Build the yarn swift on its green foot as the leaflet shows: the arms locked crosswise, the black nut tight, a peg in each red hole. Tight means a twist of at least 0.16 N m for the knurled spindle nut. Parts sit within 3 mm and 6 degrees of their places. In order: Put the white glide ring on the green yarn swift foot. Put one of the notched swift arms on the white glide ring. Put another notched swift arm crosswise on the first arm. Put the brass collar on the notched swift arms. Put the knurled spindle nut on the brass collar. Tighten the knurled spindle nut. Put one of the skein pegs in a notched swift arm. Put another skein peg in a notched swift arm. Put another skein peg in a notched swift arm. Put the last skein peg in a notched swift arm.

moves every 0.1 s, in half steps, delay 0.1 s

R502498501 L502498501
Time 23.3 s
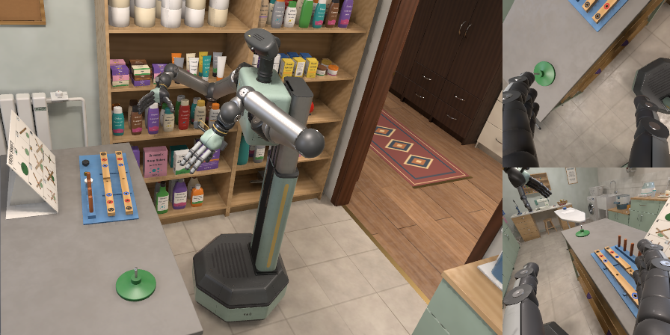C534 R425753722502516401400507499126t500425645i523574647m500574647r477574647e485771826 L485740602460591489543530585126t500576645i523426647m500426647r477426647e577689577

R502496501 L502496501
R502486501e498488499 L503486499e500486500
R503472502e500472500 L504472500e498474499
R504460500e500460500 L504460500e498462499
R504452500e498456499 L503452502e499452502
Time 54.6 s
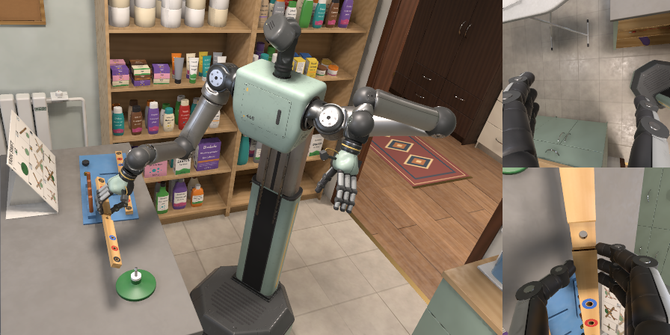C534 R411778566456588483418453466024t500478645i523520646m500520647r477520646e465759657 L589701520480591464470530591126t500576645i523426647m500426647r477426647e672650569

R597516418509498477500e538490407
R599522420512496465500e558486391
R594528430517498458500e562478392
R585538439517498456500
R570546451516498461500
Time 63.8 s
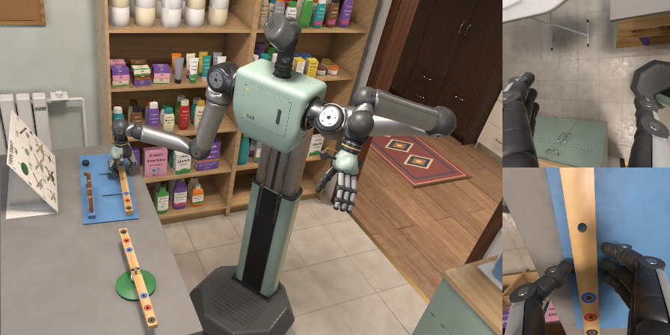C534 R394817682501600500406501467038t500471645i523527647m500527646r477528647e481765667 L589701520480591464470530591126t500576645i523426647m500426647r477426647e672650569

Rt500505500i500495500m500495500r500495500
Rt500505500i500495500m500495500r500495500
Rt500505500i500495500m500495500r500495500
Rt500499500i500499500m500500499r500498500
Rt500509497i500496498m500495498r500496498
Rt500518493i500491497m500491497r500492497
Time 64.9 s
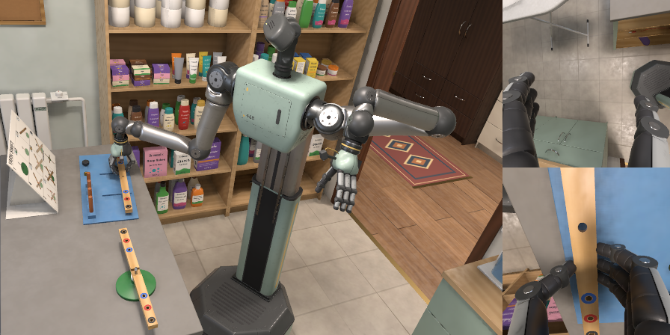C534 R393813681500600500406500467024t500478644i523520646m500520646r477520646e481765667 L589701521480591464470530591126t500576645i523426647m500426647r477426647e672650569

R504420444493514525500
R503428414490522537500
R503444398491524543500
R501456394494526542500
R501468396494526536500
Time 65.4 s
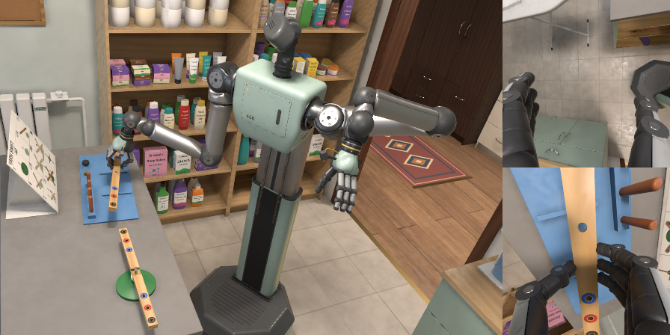C534 R393794660469595496406469484024t500478644i523520646m500520646r477520646e494766658 L589701520480591464470530591126t500576645i523426647m500426647r477426647e672650569

R501478400495524526500
R503486396496522520500
R506492388497524510500e385468594
R511496374496530498500e372474509
R516494369497534490500e388488438
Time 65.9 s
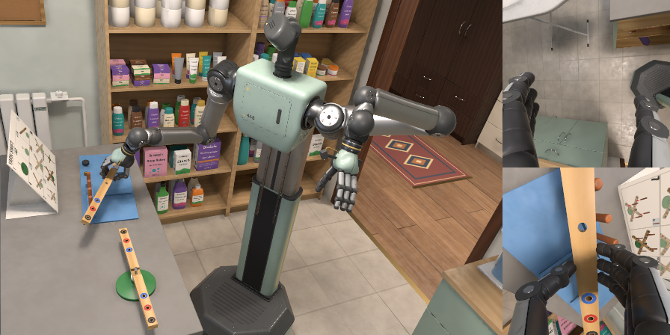C534 R395789631453588504412452507024t500478644i523520646m500520646r477520646e485761693 L589701521480591464470530591126t500576645i523426647m500426647r477426647e672650569

R522494370498534486500
R530494372494534481500
R537494377490534477500
R547496380489536475500
R555496383487538472500
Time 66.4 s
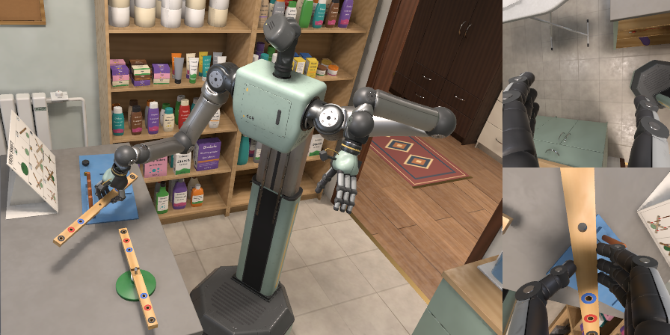C534 R403789596471595513413468538024t500478644i523520646m500520646r477520646e464759667 L589701520480591464470530591126t500576645i523426647m500426647r477426647e672650569

R562498388483538472500e524490384
R572500391479538472500
R579502398477538473500
R587502405476538475500
R592504411480538482500
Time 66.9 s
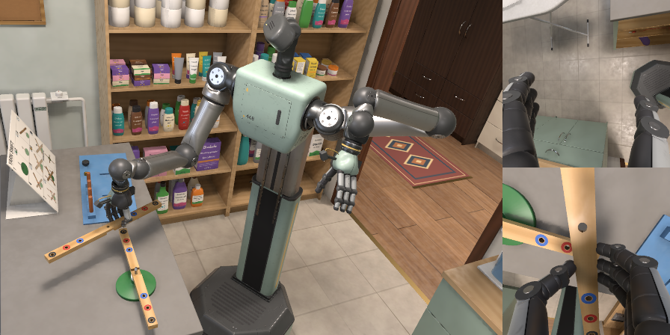C534 R422789565499600501429499570024t500478644i523520646m500520646r477520646e470756639 L589701520480591464470530591126t500576645i523426647m500426647r477426647e672650569

R593506417485536488500
R593508423494534497500
R586508431504532504500
R568510447509526507500
R544512466512516505500
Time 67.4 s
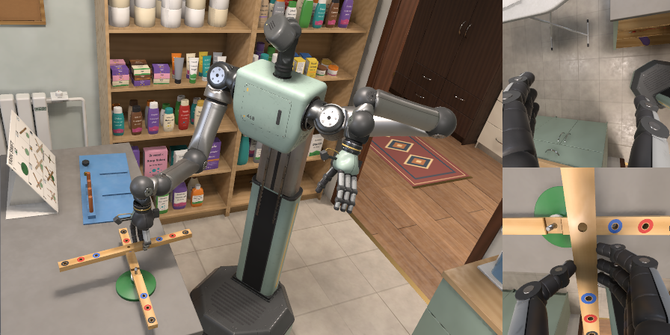C534 R447792543503600495455506589024t500478644i523520646m500520646r477520646e480754628 L590701520480591464470530591126t500576645i523426647m500426647r477426647e672650569

R524510484510508505500
R508504497
hold
hold
hold
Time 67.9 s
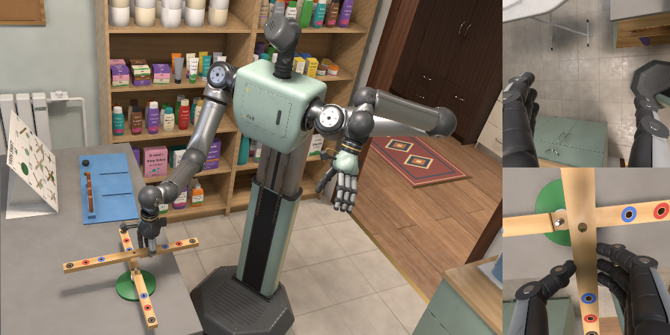C534 R451794540500600500460500592024t500478644i523520646m500520646r477520646e479752624 L589701520480591464470530591126t500576645i523426647m500426647r477426647e672650569

hold
R507500487500498500500
R513504469500496502500
R516508463
R516512467498498504500
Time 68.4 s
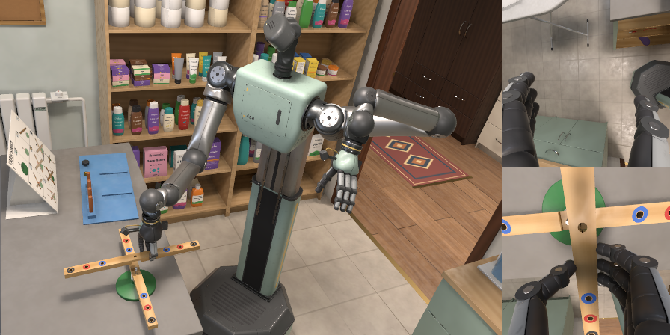C534 R453795535499600500458499591024t500478644i523520646m500520646r477520646e480750621 L589701520480591464470530591126t500576645i523426647m500426647r477426647e672650569

R510514479498498502500
R503516494
R500518504
R499522506
R500528504
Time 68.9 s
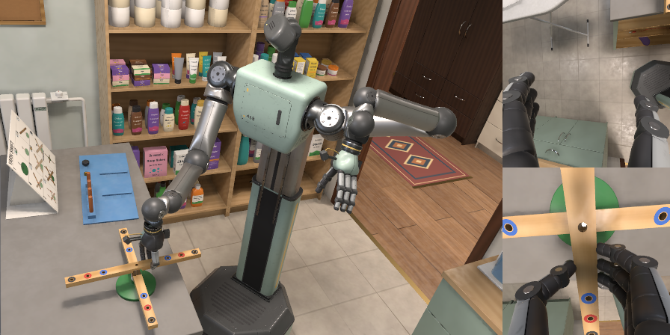C534 R455800532498600500457499590024t500478644i523520646m500520646r477520646e482748617 L589701520480591464470530591126t500576645i523426647m500426647r477426647e672650569

R500532502
R500532502
R500528502
R500516502
Ri500486495
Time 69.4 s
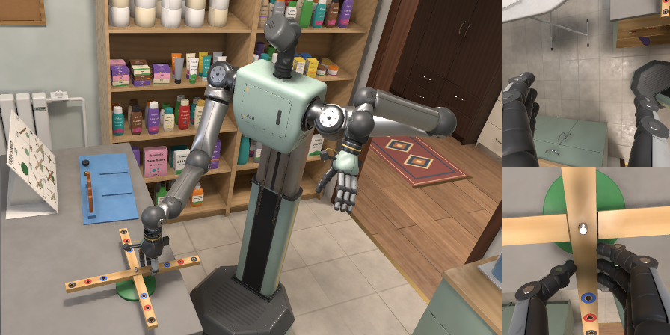C534 R455808531498600500457499590024t500478644i523520646m500520646r477520646e484748617 L589701520480591464470529591126t500576645i523426647m500426647r477426647e672650569

hold
hold
Rt500518493i500492497m500488496r500494498
Rt500512498i500500501m500496500r500502502
Rt500489506i500527505m500516505r500533505
Rt500462505i500557498m500538504r500560496
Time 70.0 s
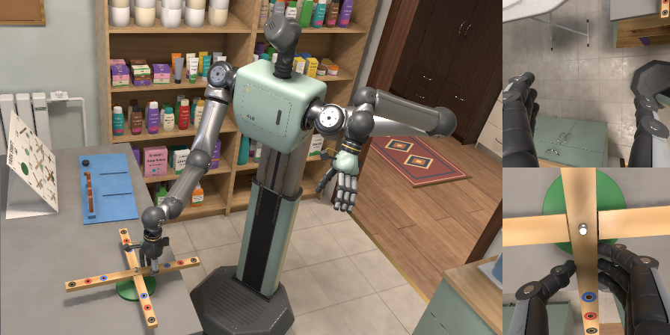C534 R455808531498600500457500590025t500479645i523523647m500522647r477523648e484749617 L589701520480591464470529591126t500576645i523426647m500426647r477426647e672650569

R500500504t500452502i500568486m500546499r500570483
Rt500456496i500549483r500551479
Rt500473494i500525487m500521495
Ri500513491r500511491
Rt500493497i500509494r500505496
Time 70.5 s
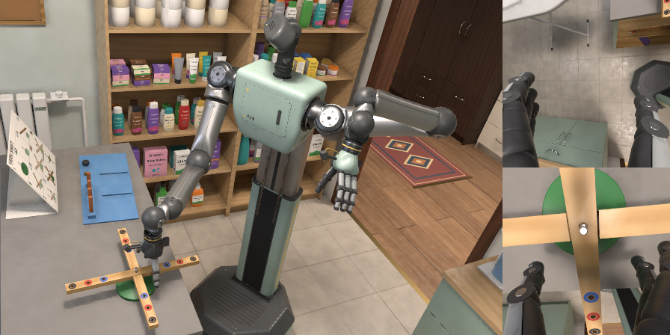C534 R455808531498600500457500590126t500428647i523596635m500572647r477600631e484749617 L589701520480591464470530591126t500576645i523426647m500426647r477426647e672650569

Ri500507494
Rt500498499
R500494504t500501500m500499500
R500480504t500505500m500495500
R495460506498500502500t500508500m500492500
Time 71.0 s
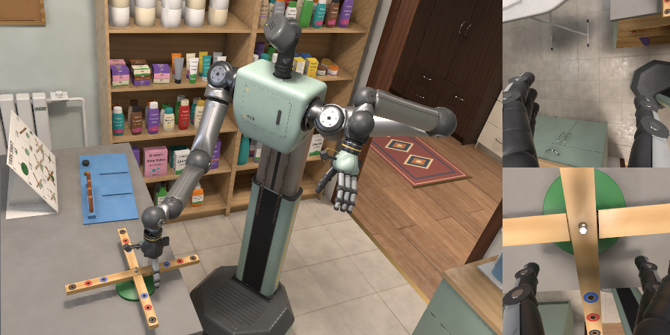C534 R455807531498600499457500590126t500426645i523602629m500573647r477603629e484749617 L589701520480591464470529591126t500576645i523426647m500426647r477426647e672650569

R480436516489498507500t500510500m500490500
R461422530481496512500t500510499m500490499
R435428547472492519500t500508499m500490499
R411438563467490527500t500507499m500490499
R402454572471490529500t500506500m500490500
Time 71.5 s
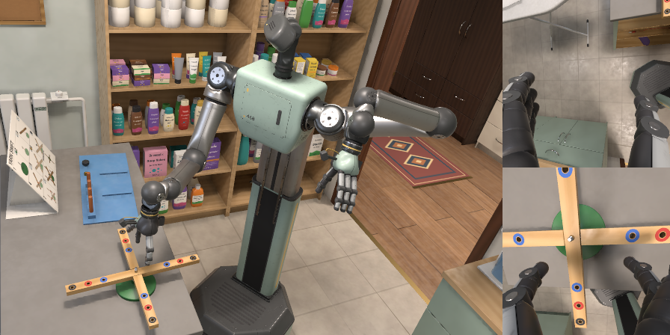C534 R444790538487597482453510588099t500439645i523602629m500557646r477603629e479755628 L589701520480591464470529591126t500576645i523426647m500426647r477426647e672650569

R400464574477490530500t500506500m500489500
R398472574487492529500t500507500m500488496
R395478577495492528500t500508500m500488491
R397484580502492522500t500509500m500489488
R398488586508492517500t500509497m500490488
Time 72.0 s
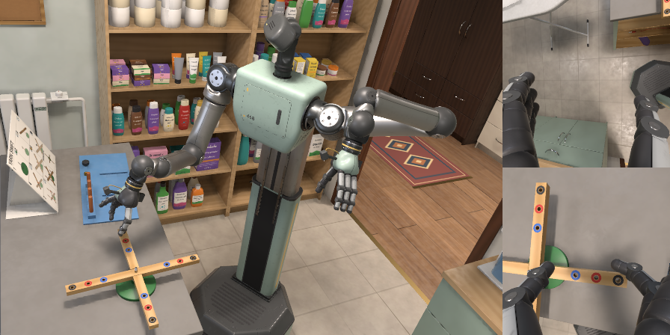C534 R413781560464587467441507581069t500449645i523602629m500536638r477603629e475762652 L589701520480591464470529591126t500576645i523426647m500426647r477426647e672650569

R406490587513494513500t500509494m500490492
R408490593515494514500t500509491m500490496
R413494595517492512500t500509489m500497499
R417498598517492510500t500509489m500497500
R423498602519494510500t500510492m500498500
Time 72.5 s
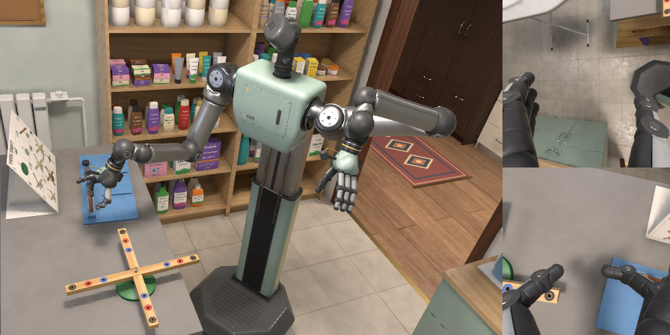C534 R391779582457587475436491576045t500463635i523602629m500526630r477603629e473762658 L589701520480591464470529591126t500576645i523426647m500426647r477426647e672650569

R428498609519494510500t500508496
R436500610517492508500t500507499
R437502616519492506500t500496503i500500501m500497499
R445506617519494506500t500503500m500499500
R451508621520494504500t500503500
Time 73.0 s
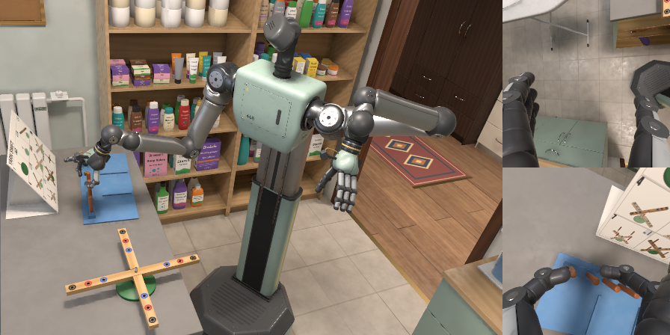C534 R372780612452587487432473568034t500471630i523603629m500523630r477603629e471762664 L589701520480591464470530591126t500576645i523426647m500426647r477426647e672650569

R457512620520492500500m500501501
R461514619520492498500
R465522621519494492500
R467528623520494484500
R471536618518492478500
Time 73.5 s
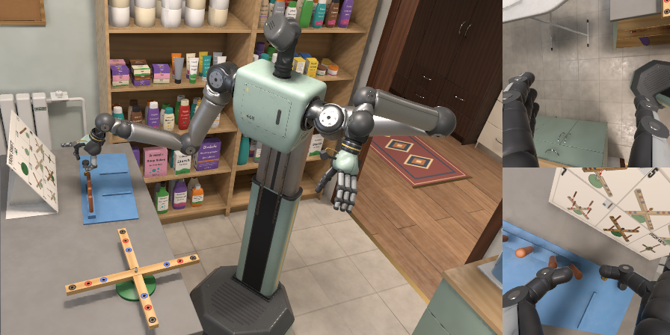C534 R361785645456590499426464558031t500474629i523602629m500523631r477603629e469761669 L589701520480591464470530591126t500576645i523426647m500426647r477426647e672650569

R474546614515492473500
R477562606511494469500
R480576596507494469500
R486586571505494476500e451470525
R491582543502496484500
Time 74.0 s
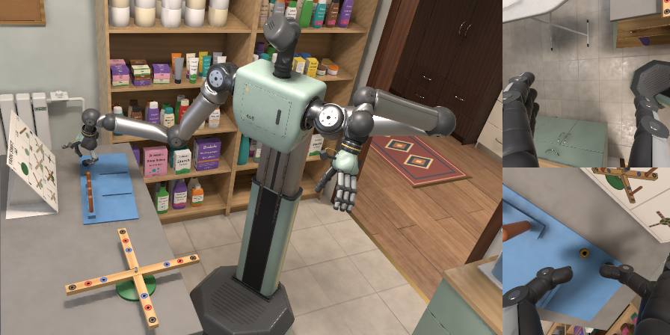C534 R354804674482598508414481548031t500475629i523602629m500523631r477603629e454754674 L589701520480591464470530591126t500576645i523426647m500426647r477426647e672650569

R497566526
R501542510500500498500
R504520504
R502504500
hold
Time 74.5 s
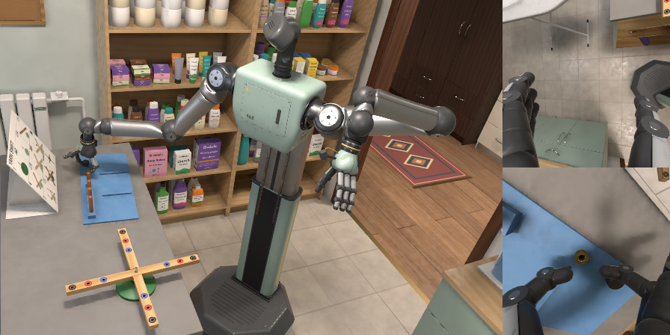C534 R353815678486599508413484547031t500475629i523602629m500523631r477603629e451752676 L589701521480591464470530591126t500576645i523426647m500426647r477426647e672650569

hold
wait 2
R502518500
R500538500
R500542502
R500536502
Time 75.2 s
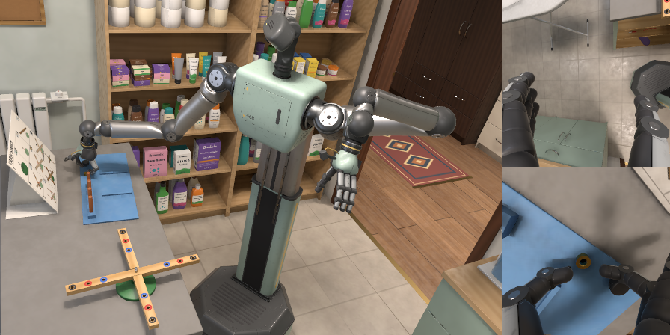C534 R353820677486599508413484547031t500475629i523602629m500523631r477603629e451751677 L589701521480591464470530591126t500576645i523426647m500426647r477426647e672650569

R502520500
R502504500
hold
hold
Rm500498500
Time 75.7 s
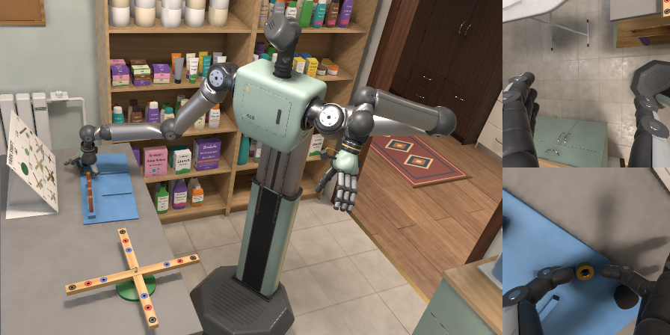C534 R353824677486599508413484547030t500476628i523602629m500523631r477603629e450751677 L589701520480591464470530591126t500576645i523426647m500426647r477426647e672650569

Rt500503501m500495500
Rm500495500
Rt500503501m500495500
R500502502t500503501m500495500
Rm500495500
Rt500503501m500495500
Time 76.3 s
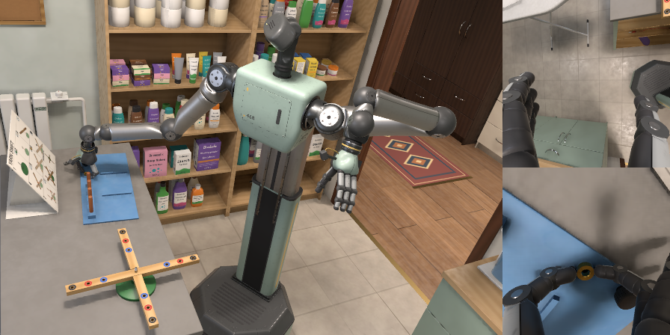C534 R353824677486599508413484547019t500479629i523602629m500516631r477603629e450751677 L589701520480591464470530591126t500576645i523426647m500426647r477426647e672650569

Rt500503501m500495500
Rt500500499m500497498
Rt500503498i500497502m500493496r500497502
Rt500506496i500494505m500489493r500494505
Ri500494505r500494505
Rt500508497i500494505m500489495r500494505
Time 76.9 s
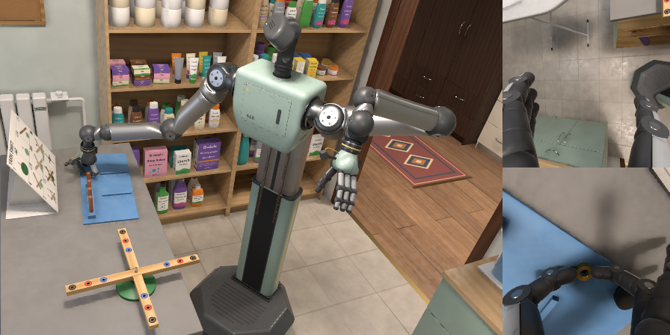C534 R353824677486599508413484547015t500480628i523598633m500513629r477599632e450751677 L589701520480591464470530591126t500576645i523426647m500426647r477426647e672650569

R502496502i500494505r500494505
R502492504i500493505r500493505
R502486504i500493504r500493505
R502480502
R502476500i500495503m500488493r500496502
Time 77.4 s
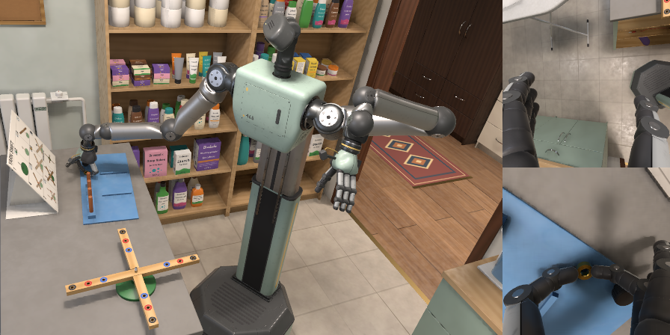C534 R353822678486599508413484547014t500481629i523588640m500513631r477589640e450751677 L589701521480591464470530591126t500576645i523426647m500426647r477426647e672650569

R502476500i500493504r500499501
R502478500i500493504r500499501
R502482502i500496502r500497501
R502490502i500497501r500500499
hold
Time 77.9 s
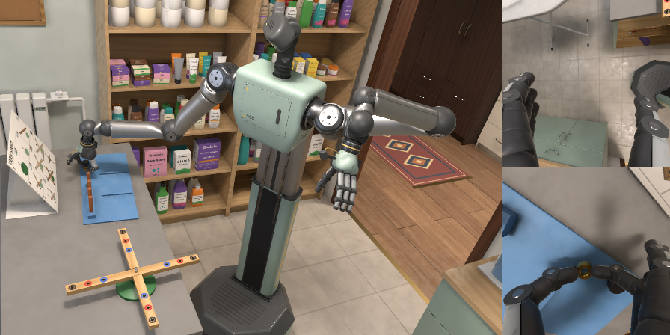C534 R353817678486599508413484547014t500481629i523581644m500513631r477585643e451751677 L589701520480591464470530591126t500576645i523426647m500426647r477426647e672650569

Ri500498501r500505497
hold
hold
hold
hold
R502496500
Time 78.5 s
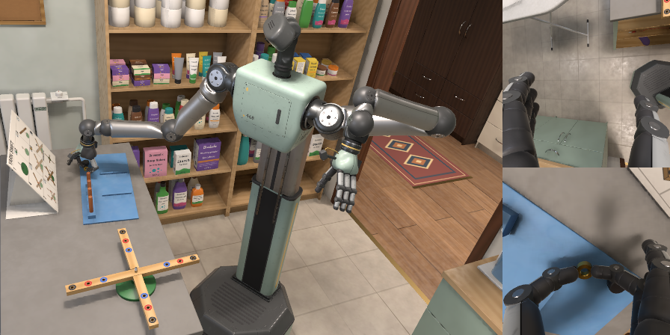C534 R353817678486599508413484547014t500481629i523578645m500513631r477588641e451752677 L589701521480591464470530591126t500576645i523426647m500426647r477426647e672650569

hold
hold
hold
R502480498
R503456494500500502500
R504430482499500508500
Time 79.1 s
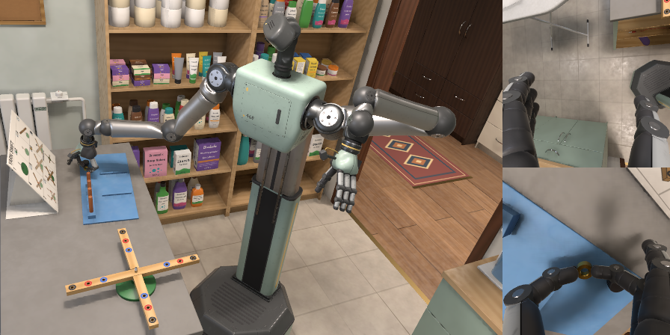C534 R353814677486599508413484547014t500481629i523578645m500513631r477588641e452752676 L589701521480591464470530591126t500576645i523426647m500426647r477426647e672650569

R508410467501498514500
R512406441500498522500
R517410417497498528500
R519424397495496530500
R520440387493494527500
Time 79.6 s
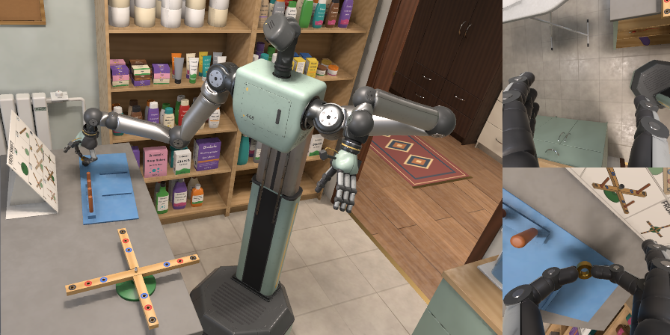C534 R355793665470595507417471547014t500481629i523578645m500513631r477588641e460757672 L589701521480591464470530591126t500576645i523426647m500426647r477426647e672650569

R520456384490494523500
R523466380486494519500
R527474378485494512500
R531480381485494506500
R537484377486492501500
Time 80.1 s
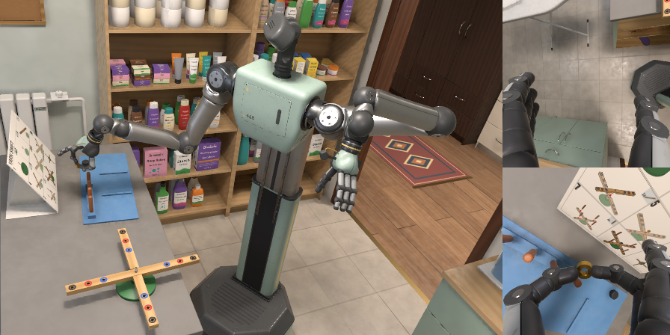C534 R362781628451587494421459546014t500481629i523578645m500513631r477588641e467761667 L589701520480591464470530591126t500576645i523426647m500426647r477426647e672650569

R541488378488492499500
R547492380488494497500
R555496381488494497500
R560496388488494497500
R566498390488492495500
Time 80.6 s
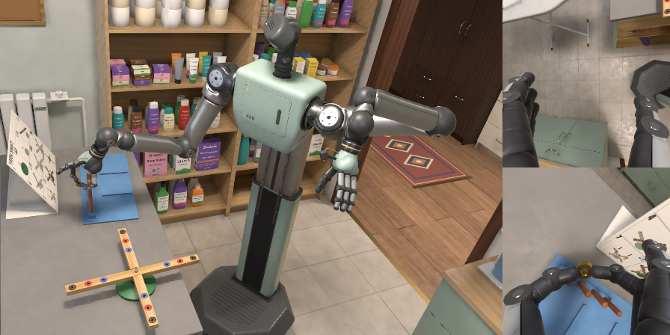C534 R373779598453587483418465545014t500481629i523578645m500513631r477588641e467760660 L589701520480591464470530591126t500576645i523426647m500426647r477426647e672650569

R571498397488492495500
R579502396489492493500
R585504402489494493500t500507495i500499500m500489494
R591504405491494493500
R592506413493494491500
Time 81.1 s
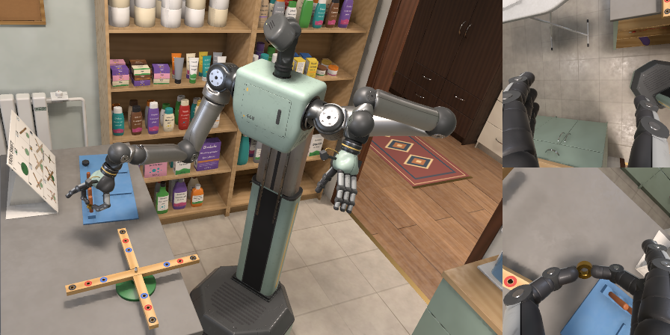C534 R394779568459587472414474543014t500481629i523578645m500513631r477588641e470760652 L589701520480591464470530591126t500576645i523426647m500426647r477426647e672650569

R598510414497494488500
R599512418506496485500
R599516422514496483500
R603520420524496480500
R598526426534498480500
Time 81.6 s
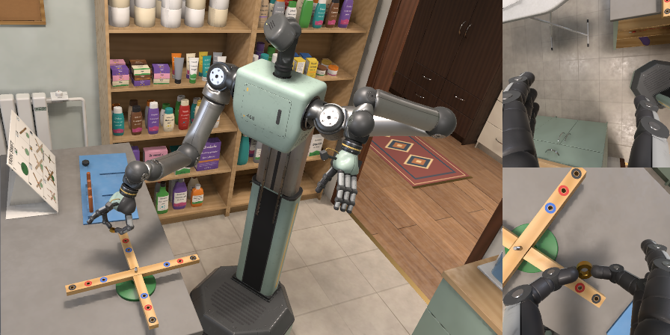C534 R421783544471592473410483539014t500481628i523577645m500513631r477588641e472757640 L589701520480591464470530591126t500576645i523426647m500426647r477426647e672650569

R590536433538500480500
R572542447536500484500
R548540469527500491500
R523534490515500496500
R506520503
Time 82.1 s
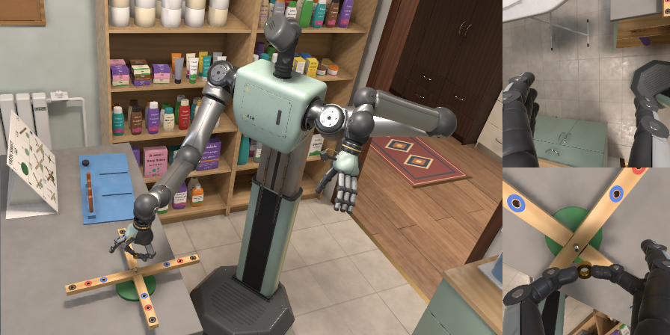C534 R443794528485599505407484534014t500481628i523577645m500513631r477588641e474743613 L590701520480591464470529591126t500576645i523426647m500426647r477426647e672650569

hold
R500498504
hold
R500500500
R495510493495500493500
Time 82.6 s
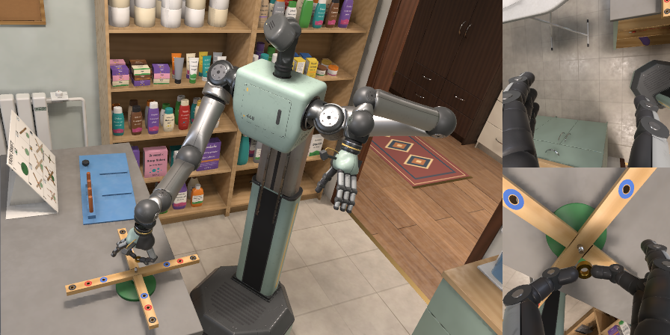C534 R443796528486599505407485534014t500481628i523577645m500513631r477588641e475743613 L589701520480591464470530591126t500576645i523426647m500426647r477426647e672650569

R491518487491500487500
R493522489493500489500
R496522496
R500518502
R502516502
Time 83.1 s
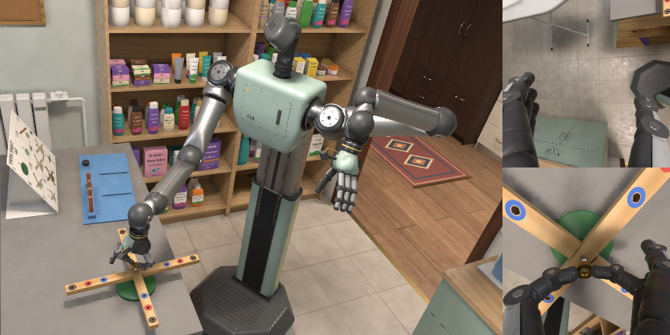C534 R442801526492600501406492534014t500481628i523577645m500513631r477588641e476741611 L589701520480591464470530591126t500576645i523426647m500426647r477426647e672650569

R500516502
R500516504e494498499
R500516504
R500516504
hold
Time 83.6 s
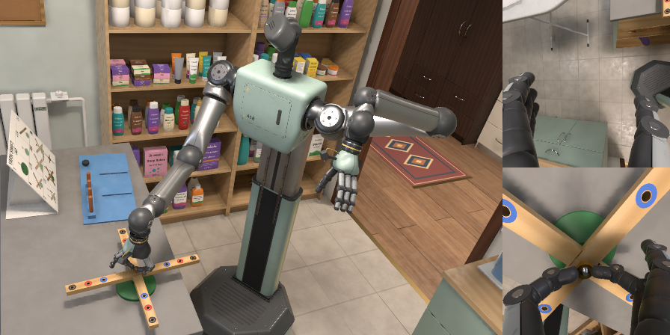C534 R442806526492600501406492534014t500481628i523577645m500513631r477588641e476741611 L589701520480591464470530591126t500576645i523426647m500426647r477426647e672650569

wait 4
R500498504
hold
hold
Rt500503498m500494497
R500496504t500499500m500499500
Rm500501500
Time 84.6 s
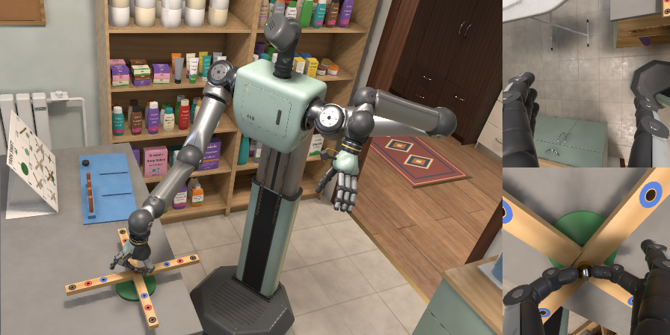C534 R442807526492600501406492534014t500481628i523577645m500513631r477588641e476741611 L589701520480591464470529591126t500576645i523426647m500426647r477426647e672650569

Rt500499500
Rt500498500m500502500
Rt500496501i500510495m500506500r500506496
R498490504t500494501i500516491m500508500
R498480504t500496501i500518489r500511492
